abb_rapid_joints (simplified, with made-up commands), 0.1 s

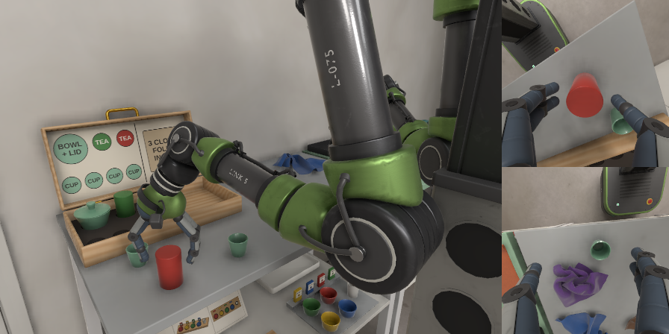R joints 33 -16 131 -32 -90 -130, 298 -431 973, 0 0 -100, 0 100 0, 126, tips 0 -75 146, 12 74 147, -12 74 147. L joints 7 -26 129 -29 -75 -132, 331 304 921, 0 0 -100, 58 81 0, 76, tips 0 47 145, 12 -46 146, -12 -46 147. Torso joints 718. Base. Camera -204 505 1290, 75 -58 -32, -62 -79 -1
T_ROB_R: MoveAbsJ [32.9,-16.2,130.6,-32.5,-90.0,-130.1], v10, fine, tool0;
T_ROB_R: g_MoveTo 126.1;
T_ROB_R: Set_thumb [0.0,-74.9,145.6];
T_ROB_R: Set_index [11.5,73.7,146.7];
T_ROB_R: Set_middle [-11.5,73.7,146.7];
T_ROB_L: MoveAbsJ [7.0,-26.3,128.8,-29.2,-74.7,-131.8], v10, fine, tool0;
T_ROB_L: g_MoveTo 75.9;
T_ROB_L: Set_thumb [0.0,47.0,145.4];
T_ROB_L: Set_index [11.5,-45.9,146.4];
T_ROB_L: Set_middle [-11.5,-46.0,146.6];
Set_torso [718.2];
Set_base [0.0,0.0,0.0];

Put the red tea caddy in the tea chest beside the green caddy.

T_ROB_R: Set_thumb [0.0,-74.8,145.6];
T_ROB_R: Set_index [11.5,73.6,146.8];
T_ROB_R: Set_middle [-11.5,73.6,146.8];
T_ROB_L: MoveAbsJ [6.9,-26.4,128.2,-29.4,-74.1,-131.3], v40, fine, tool0;
T_ROB_L: g_MoveTo 76.0;
T_ROB_L: Set_thumb [0.0,47.3,145.4];
T_ROB_L: Set_middle [-11.5,-45.8,146.6];
Set_base [0.2,0.2,0.0];
